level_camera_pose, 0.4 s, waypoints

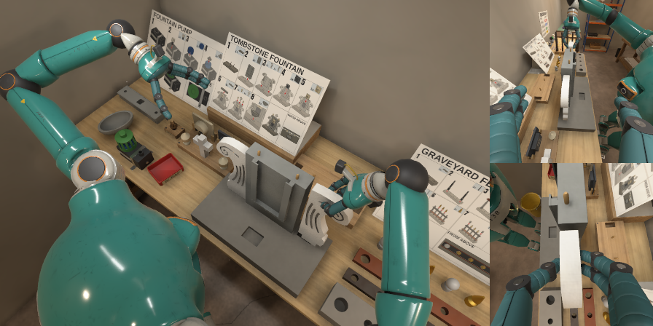R 210 721 368, -36 89 27, 61 0 80, 20, tips 0 -20 146, 12 17 147, -12 18 147. L -158 633 628, 71 46 -53, -60 0 -80, 126, tips 0 75 145, 12 -74 146, -12 -74 147. Base. Camera 1063, 0 83 55, 100 0 0
R552680342464589527561500580020t500500500i500500500m500500500 L461658407571546447440500420126t500500500i500500500m500500500 B500500500

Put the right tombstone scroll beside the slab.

R552681343464589528561500580006t500510497i500492498m500492498 Lt500501500
